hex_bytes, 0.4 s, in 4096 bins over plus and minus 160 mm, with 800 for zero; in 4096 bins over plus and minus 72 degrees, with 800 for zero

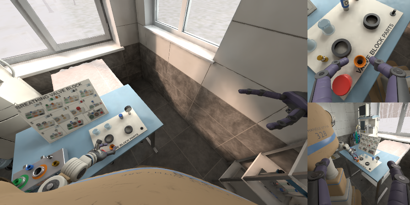R 321 260 192, -98 19 6, 8 12 99, 126, tips 0 -74 146, 0 74 147. L -274 671 183, 17 79 58, 96 0 -28, 45, tips 0 31 146, 0 -30 146. Base. Camera 729, 0 78 62, 100 0 0

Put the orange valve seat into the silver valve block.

80080080080080080000080080080080080080076C8178C2800800800A54800800800800800800800800800
